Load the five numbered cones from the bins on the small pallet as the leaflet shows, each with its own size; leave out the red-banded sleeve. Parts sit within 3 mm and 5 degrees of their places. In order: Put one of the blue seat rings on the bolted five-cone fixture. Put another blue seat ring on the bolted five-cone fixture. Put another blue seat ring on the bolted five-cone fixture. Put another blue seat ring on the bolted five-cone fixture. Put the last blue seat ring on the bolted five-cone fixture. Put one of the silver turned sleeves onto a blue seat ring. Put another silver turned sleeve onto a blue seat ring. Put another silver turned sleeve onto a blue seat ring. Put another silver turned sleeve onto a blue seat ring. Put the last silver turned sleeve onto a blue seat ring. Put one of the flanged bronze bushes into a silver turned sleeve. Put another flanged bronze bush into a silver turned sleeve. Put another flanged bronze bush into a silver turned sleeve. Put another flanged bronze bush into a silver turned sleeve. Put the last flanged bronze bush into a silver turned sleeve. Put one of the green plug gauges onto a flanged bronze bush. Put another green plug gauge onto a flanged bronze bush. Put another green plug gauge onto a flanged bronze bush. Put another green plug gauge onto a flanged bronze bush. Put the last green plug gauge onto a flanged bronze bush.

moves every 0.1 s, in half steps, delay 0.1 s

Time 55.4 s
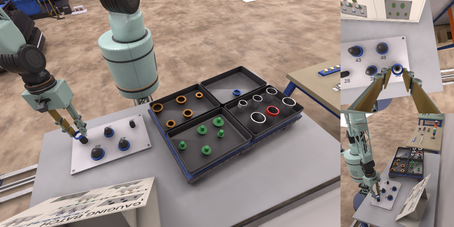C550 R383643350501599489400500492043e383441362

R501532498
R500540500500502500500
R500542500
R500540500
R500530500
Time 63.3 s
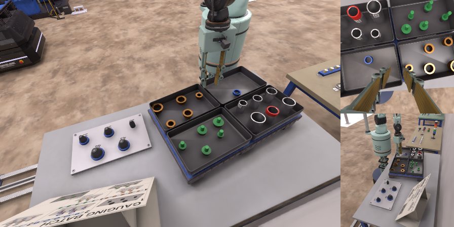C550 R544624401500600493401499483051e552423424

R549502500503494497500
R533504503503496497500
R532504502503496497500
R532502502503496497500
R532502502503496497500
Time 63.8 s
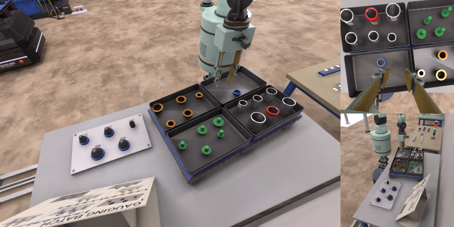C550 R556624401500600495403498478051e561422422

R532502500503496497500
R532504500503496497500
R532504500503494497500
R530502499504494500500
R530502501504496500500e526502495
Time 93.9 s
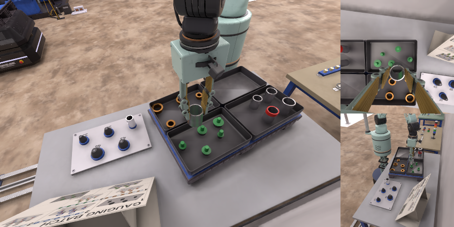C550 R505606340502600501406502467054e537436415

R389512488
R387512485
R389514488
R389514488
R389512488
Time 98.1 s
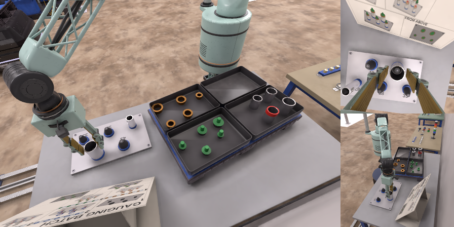C550 R406642329500600500406500467069e478505407

R500490500
R500476500
R502450501
R506432500500500500484
R526420506
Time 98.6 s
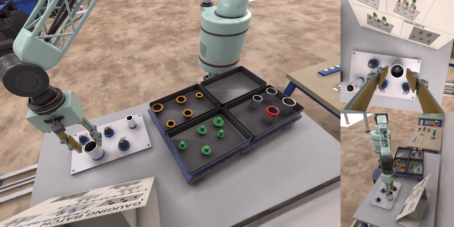C550 R407632330500600499406499467069e480498409

R547424512
R572438520
R592454524
R602472526
R603482528
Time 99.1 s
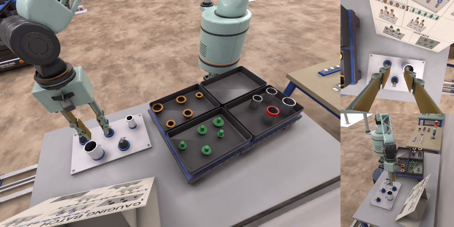C550 R427618335498600498406498467053e493471413

R603494528
R605498527
R605498527
R605498527
R605500527
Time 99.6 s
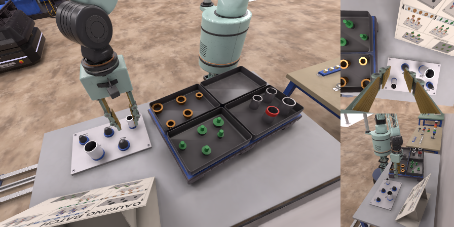C550 R455616342498600498406498467053e508453415

R605500527
R603500528
R603500528
R604500526
R605498527
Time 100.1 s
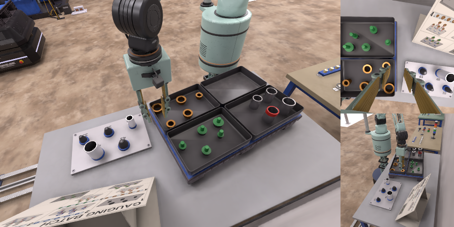C550 R484616350498600499406498467053e523441417

R604500526
R605500527
R605500527
R603500528
R604500526
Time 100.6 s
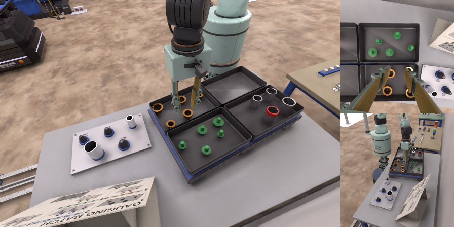C550 R512616357498600499406498467053e539432417

R605500527
R605500527
R604500526
R604500526
R604500525
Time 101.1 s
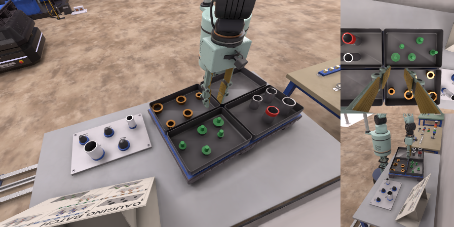C550 R541616365498600499406498467053e557426418

R604500526
R605500527
R605502527
R604502526
R600506525
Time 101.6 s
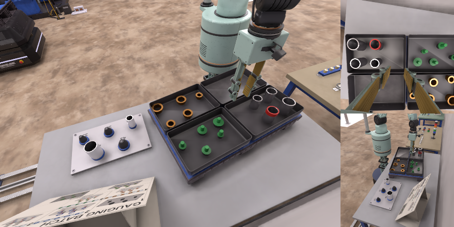C550 R569616372498600499406498467053e575423419

R592510524
R575514517
R557516514
R534518507
R518516503
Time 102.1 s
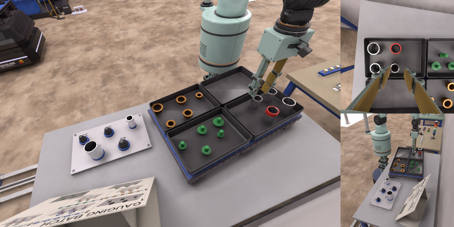C550 R588619377498600499406498467053e588424418

R506510500
hold
hold
hold
hold
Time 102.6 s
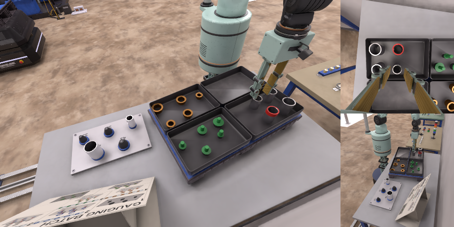C550 R588620377500600500406500467053e587425417

R498510499
R498524499
R500540500
R500546500
R500536500
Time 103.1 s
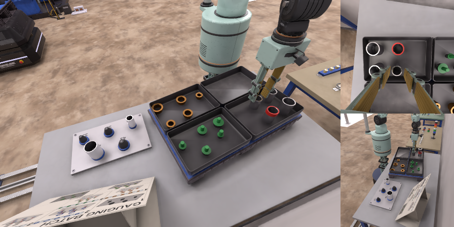C550 R588628377500600500406500467053e587430410

R500522500
R501510503
hold
hold
hold
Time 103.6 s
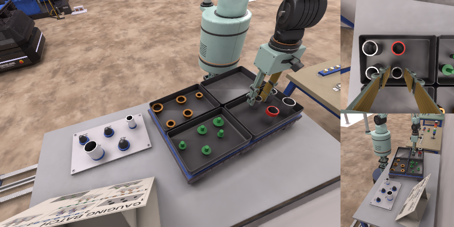C550 R588631377500600500406500467053e587433408

R500500500500500500460
R500500500500500500460
R500500500500500500460
R500500500500500500460
hold
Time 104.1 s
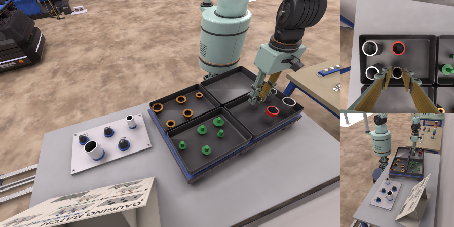C550 R588631377500600500406500467039e587432408

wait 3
R500490500
R500474500
R500450500
R498430499
R487418499
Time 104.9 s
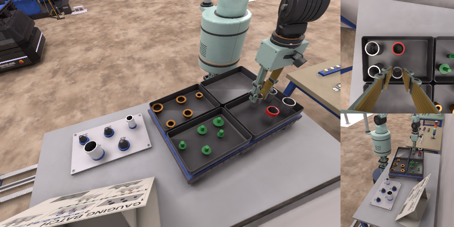C550 R588623377500600499406500467039e587425416

R474416496
R445430491
R420450485
R402474482
R395490484
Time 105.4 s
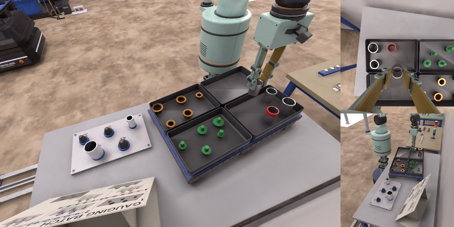C550 R572605375501600500406501467039e576415429

R390502484
R390510484
R390514484
R390514484
R390514484
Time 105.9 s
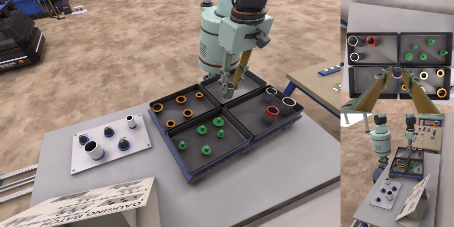C550 R545606371502600500406502467039e557420427

R390516484
R390514484
R390514484
R390516484
R391516482
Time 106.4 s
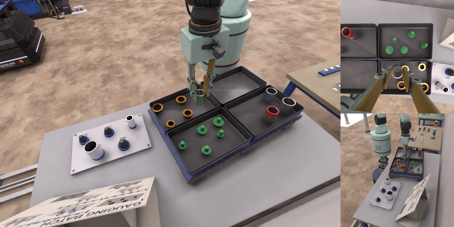C550 R516610367502600500406502467039e539427425

R391516482
R392514485
R392514485
R390514484
R390516484
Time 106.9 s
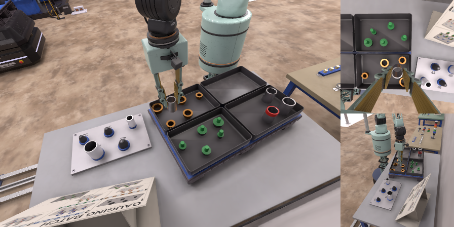C550 R487613363502600500406502467039e521436423

R390516484
R391516482
R390516484
R390516484
R390516484
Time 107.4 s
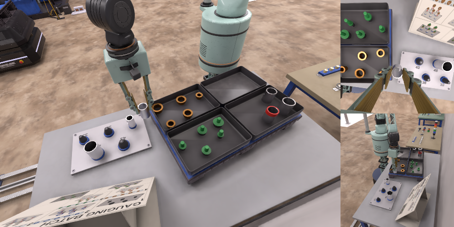C550 R457617358502600501406502467039e504449422

R391516482
R390516484
R390516484
R390516484
R393518483
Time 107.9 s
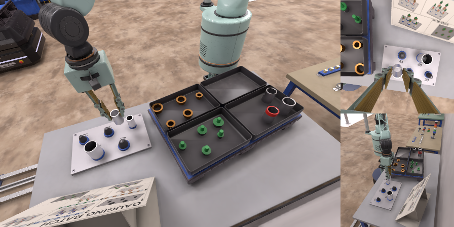C550 R428620354502600501406502467039e488465421

R392518485
R390520484
R391522482
R397528482
R408532487
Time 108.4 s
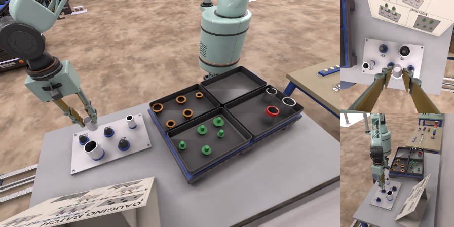C550 R399625350502600501406503467039e473489420

R427534488
R446536489
R468530494
R486524499
hold
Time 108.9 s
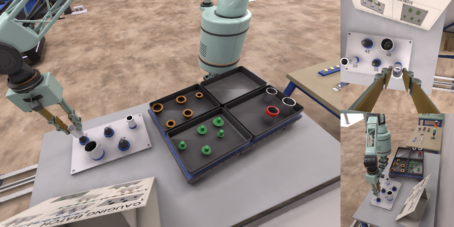C550 R384633348501600500406501467039e466505420

R500504500
hold
hold
hold
R500506500
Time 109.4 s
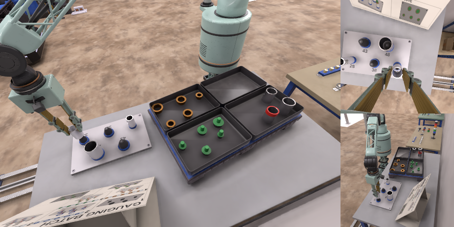C550 R384633348500600500406500467039e466505420

R500516500
R498528499
R500534500
R500536500
R500530500
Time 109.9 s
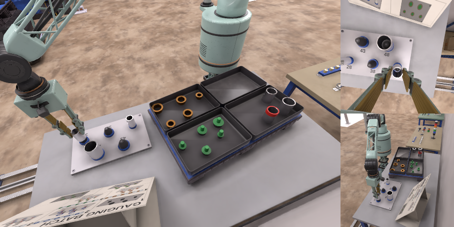C550 R384641348500600500406500467039e465510419

R498520499
R500512500
R500506500
hold
hold
